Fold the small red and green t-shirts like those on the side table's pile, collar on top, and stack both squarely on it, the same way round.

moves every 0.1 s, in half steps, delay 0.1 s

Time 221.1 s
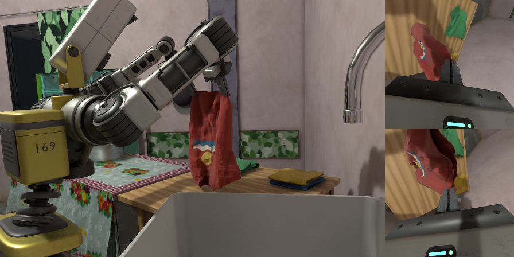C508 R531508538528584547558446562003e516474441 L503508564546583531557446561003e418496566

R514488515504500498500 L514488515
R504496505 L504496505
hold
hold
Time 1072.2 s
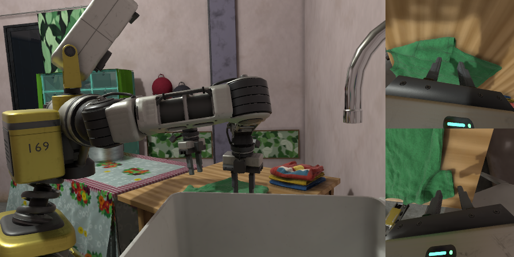C508 R535585480501599510591503458038e527510406 L500585549509599492566500575039e426522573

R490528497496506502500 L506526494504498505500
R491528499496506502497 L505526496504498505500
R494526499495508501500 L504526498504498505500
R497526498 L502526497504498505500
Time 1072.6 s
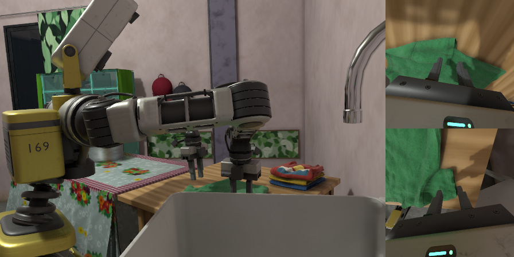C508 R533591480500600507589503454035e527512407 L501591548505600495565500576035e429524571

R498526499497504501500 L501526498
R500526500 L500524500500500500497
R500526500 L500524500
R500524500 L500524500
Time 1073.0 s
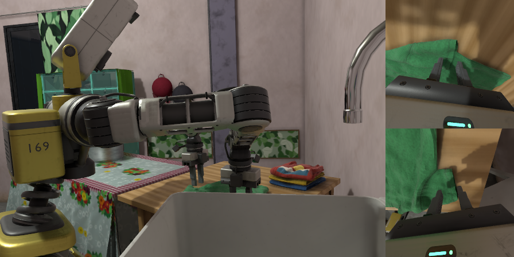C508 R533597479500600505587503451035e528515410 L501596548504600496564500577032e431526569

R500524500 L500524500
R500524500 L500522500
R500514500 L500514500
R500504500
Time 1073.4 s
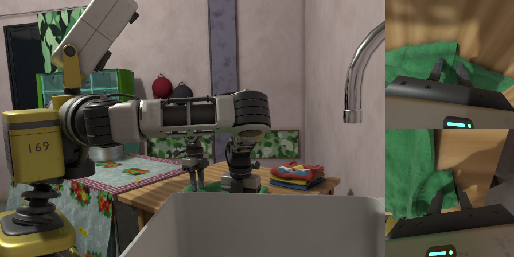C508 R533602479500600505587503451035e528517411 L501601548504600496564500577032e431529569

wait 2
R500502500
R500504500
R500506500
R500506500
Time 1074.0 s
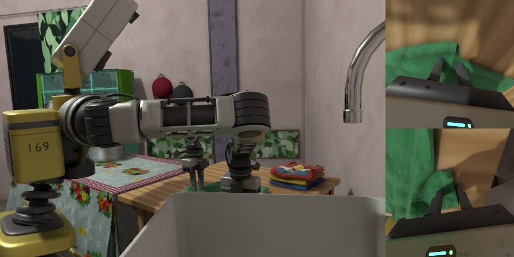C508 R533603479500600505587503451035e528518411 L501601548504600496564500577032e431529569

R500506500
R500508500
R500510500
hold
R500508500
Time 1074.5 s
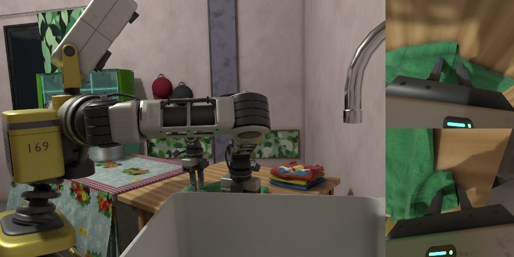C508 R533603479500600506587503451035e528518411 L501601548504600496564500577032e431529569

R501506498
R504506498500500500495
hold
R504506498501500498490
R504506498
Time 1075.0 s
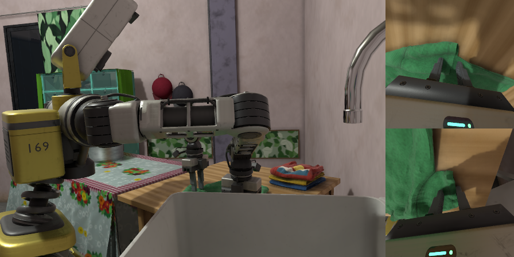C508 R533603479499600506587504452030e528518411 L501601548504600496564500577032e431529569

R505506496498500499494
R506506497
R505506496498500499495
R505506496
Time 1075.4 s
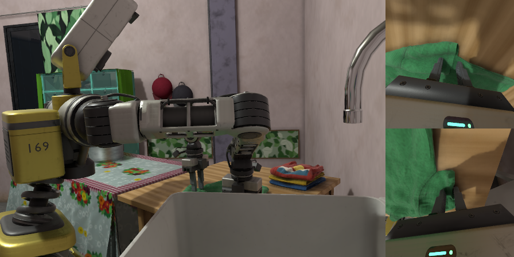C508 R534603479499600506588504452020e528518411 L501601548504600496564500577032e431529569

R505506496500500500492
R505506496500502500492
R502508497500502500495
hold
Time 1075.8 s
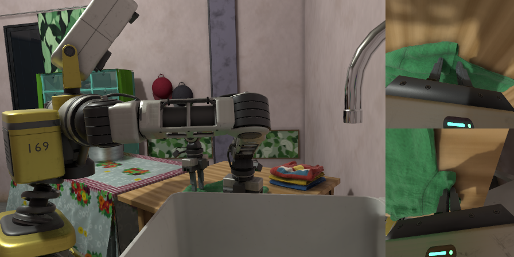C508 R534603479499600506587504452005e528518410 L501601548504600496564500577032e431529569

R502506497
R502506497498500499500
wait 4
L500502500
L500504500
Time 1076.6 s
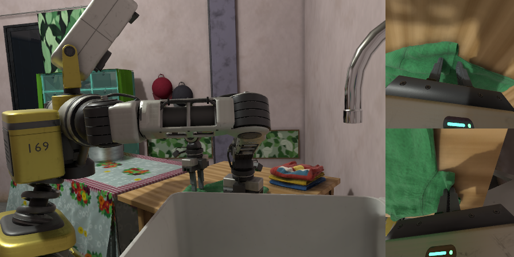C508 R535603479500600506587503451003e528518410 L501601548504600496564500577032e431529569

hold
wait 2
L501502498
L499502497500500500496
L498500496
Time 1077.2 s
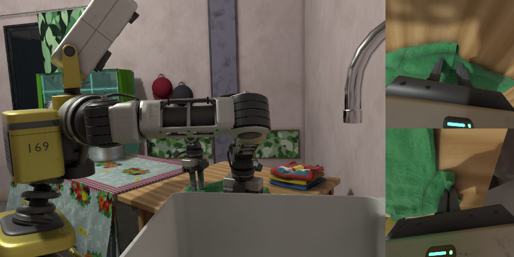C508 R535603479500600506587503451003e528518410 L501602548504600496564500577032e431530569

L498500496500500500496
L498500496
L498500496500500500495
hold
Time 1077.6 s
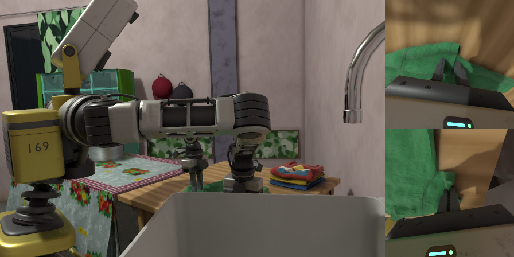C508 R535603479500600506587503451003e528518410 L501602547504600496564500577024e431530569

L497500498502500501495
L496500495
L496502495500500500500
hold
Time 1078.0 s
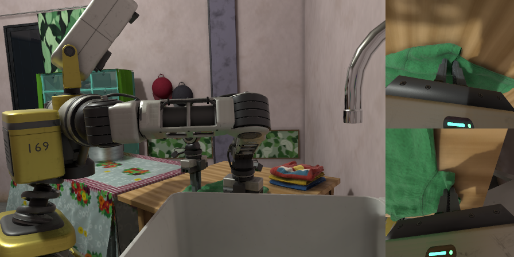C508 R535603479500600506587503451003e528518410 L500602546504600497564500577014e431529569

hold
L501500498500500500493
L501500498500500500493
L500500500500500500495
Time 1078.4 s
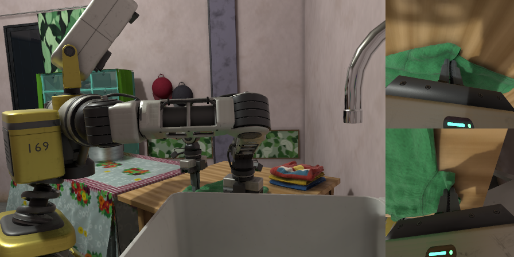C508 R535603479500600506587503451003e528518410 L500602546504600497564500577005e431530569

L500500500
hold
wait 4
R499500497 L500500500
R499492497 L500496500e502490501
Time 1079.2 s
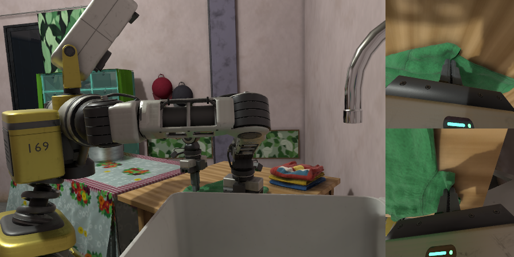C508 R535603479500600506587503451003e528518410 L499602546504600497564500577002e431529569

R501484498 L499490502
R500480500 L497484501
R500482500 L496482500
R500482500 L497478501
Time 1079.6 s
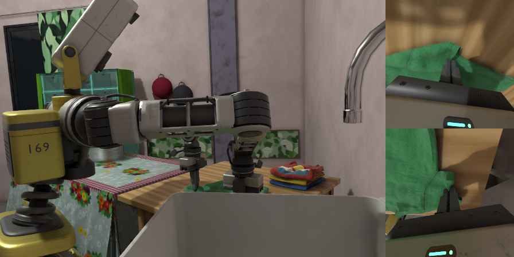C508 R534600478500600506587503451003e528517409 L499599546504600497564500577002e430528570

R500482500 L497472501
R500482500 L495472501
L497482501
L500494500
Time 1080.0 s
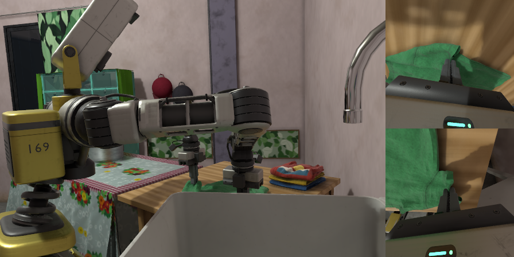C508 R535596478500600506587503451003e528515408 L498593546504600497564500577002e429525571

R500500500
hold
L497500501500502500500
L491492499500514500500
L485482498503528499500
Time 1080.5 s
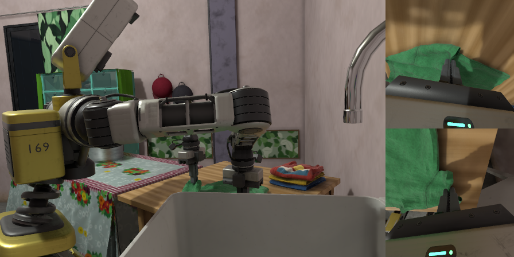C508 R535596478500600506587503451003e528515408 L498593546504600497565500576002e429525571

L480478498503534499500
L480480498503536499500
L480480498503536499500
L482482499503534499500
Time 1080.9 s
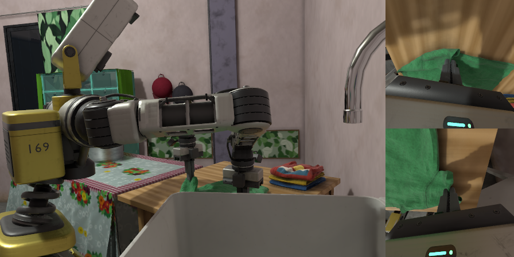C508 R535596479500600506587503451003e528515408 L494589546504600498582498557002e425522573

L482484499503534499500e483484509
L482486499503534499500e483482509
L482488499503534499500
L482492499503534499500
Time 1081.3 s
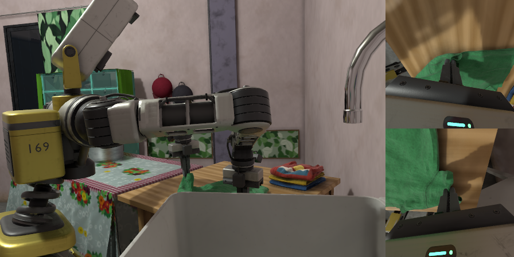C508 R535596478500600506587503451003e528515408 L490585546505600499593496537002e422519575

L484492500503536499500
L483492502503536499500
L485496503503534499500
L486498501502534497500
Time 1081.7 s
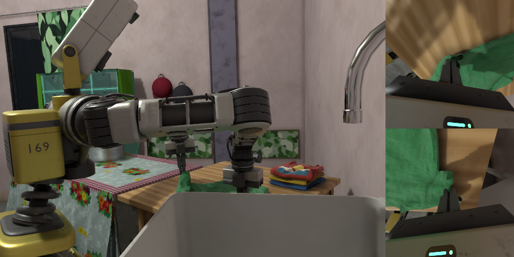C508 R535596478500600506587503451003e528515408 L487584545505600499599495511002e419519576

L487500502502534497500
L486500504503532499500
L486502504503532499500
L485502503503534499500
